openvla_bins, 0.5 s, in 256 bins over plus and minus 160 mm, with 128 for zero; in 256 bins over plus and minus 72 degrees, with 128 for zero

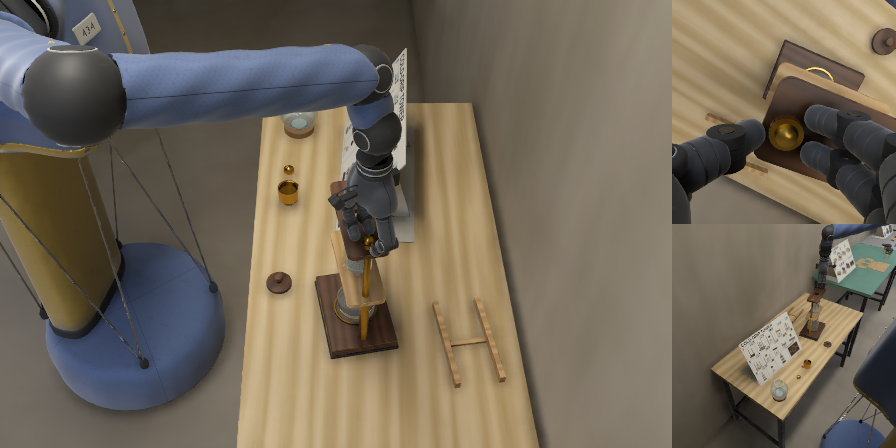R 60 26 1381, -1 65 76, -49 -67 56, 28, tips 0 -26 176, 15 25 178, -15 24 178. Base. Camera 1421, 1 -66 -75

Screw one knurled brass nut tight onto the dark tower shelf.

129 127 129 129 67 57 46 128 128 128 128 128 128 128 128 128 128 128 128
